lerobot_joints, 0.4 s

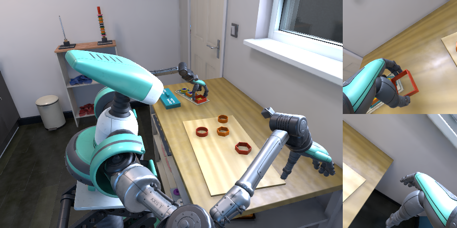R joints 121 71 -80 98 -99 80 -152, 591 -349 194, 0 0 -100, 100 -1 0, 96, tips 15 -12 123, 21 106 124, 4 106 125, -13 107 122, -28 104 102. L joints 106 83 -82 100 72 -66 34, 577 449 76, 0 -1 -100, -97 -24 0, 60, tips 14 -7 124, 24 -82 125, 6 -83 126, -10 -41 64, -21 -39 57. Torso joints 131. Base. Camera 115 -746 696, 20 84 -50, 97 -25 -5
{"right_j1.pos": 120.7, "right_j2.pos": 70.6, "right_j3.pos": -80.3, "right_j4.pos": 97.9, "right_j5.pos": -99.1, "right_j6.pos": 79.6, "right_j7.pos": -152.0, "right_grip.pos": 100, "right_thumb_x.pos": 14.9, "right_thumb_y.pos": -12.0, "right_thumb_z.pos": 123.1, "right_index_x.pos": 21.1, "right_index_y.pos": 105.6, "right_index_z.pos": 124.2, "right_middle_x.pos": 3.9, "right_middle_y.pos": 106.3, "right_middle_z.pos": 125.3, "right_ring_x.pos": -12.5, "right_ring_y.pos": 106.7, "right_ring_z.pos": 121.6, "right_little_x.pos": -28.1, "right_little_y.pos": 104.4, "right_little_z.pos": 102.2, "left_j1.pos": 106.0, "left_j2.pos": 83.3, "left_j3.pos": -82.1, "left_j4.pos": 100.4, "left_j5.pos": 71.9, "left_j6.pos": -65.9, "left_j7.pos": 34.2, "left_grip.pos": 63, "left_thumb_x.pos": 14.2, "left_thumb_y.pos": -7.2, "left_thumb_z.pos": 124.4, "left_index_x.pos": 23.8, "left_index_y.pos": -82.2, "left_index_z.pos": 125.2, "left_middle_x.pos": 6.2, "left_middle_y.pos": -82.7, "left_middle_z.pos": 125.7, "left_ring_x.pos": -9.6, "left_ring_y.pos": -40.7, "left_ring_z.pos": 63.5, "left_little_x.pos": -21.4, "left_little_y.pos": -39.0, "left_little_z.pos": 57.2, "t1.pos": 131.4, "forward.pos": 0.0, "left.pos": 0.0, "turn_left.pos": 0.0}

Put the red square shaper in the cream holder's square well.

{"right_j1.pos": 120.7, "right_j2.pos": 70.6, "right_j3.pos": -80.3, "right_j4.pos": 97.9, "right_j5.pos": -99.1, "right_j6.pos": 79.6, "right_j7.pos": -152.0, "right_grip.pos": 100, "right_thumb_x.pos": 14.9, "right_thumb_y.pos": -12.0, "right_thumb_z.pos": 123.1, "right_index_x.pos": 21.1, "right_index_y.pos": 105.6, "right_index_z.pos": 124.3, "right_middle_x.pos": 3.9, "right_middle_y.pos": 106.3, "right_middle_z.pos": 125.3, "right_ring_x.pos": -12.6, "right_ring_y.pos": 106.7, "right_ring_z.pos": 121.6, "right_little_x.pos": -28.2, "right_little_y.pos": 104.3, "right_little_z.pos": 102.2, "left_j1.pos": 103.7, "left_j2.pos": 83.3, "left_j3.pos": -79.4, "left_j4.pos": 82.5, "left_j5.pos": 78.9, "left_j6.pos": -62.3, "left_j7.pos": 16.8, "left_grip.pos": 60, "left_thumb_x.pos": 14.1, "left_thumb_y.pos": -9.1, "left_thumb_z.pos": 124.5, "left_index_x.pos": 23.7, "left_index_y.pos": -81.3, "left_index_z.pos": 125.2, "left_middle_x.pos": 6.2, "left_middle_y.pos": -82.0, "left_middle_z.pos": 125.6, "left_ring_x.pos": -9.6, "left_ring_y.pos": -40.8, "left_ring_z.pos": 64.0, "left_little_x.pos": -21.1, "left_little_y.pos": -39.0, "left_little_z.pos": 57.6, "t1.pos": 131.4, "forward.pos": 0.0, "left.pos": 0.0, "turn_left.pos": 0.0}
